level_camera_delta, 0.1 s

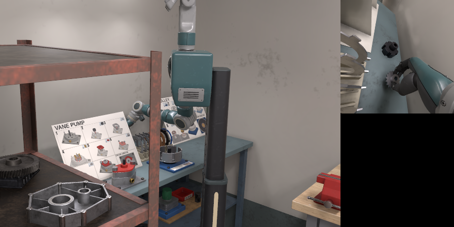R -261 658 2059, -5 100 8, -93 -1 -35, 20, tips 15 30 124, 24 66 125, 6 65 125, -10 41 58, -21 40 53. Base. Camera 706, 1 23 97, 100 -3 0

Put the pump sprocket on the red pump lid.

R513458496499487500485t502520493i498491497m500491496r499501498l500501499 B500500500
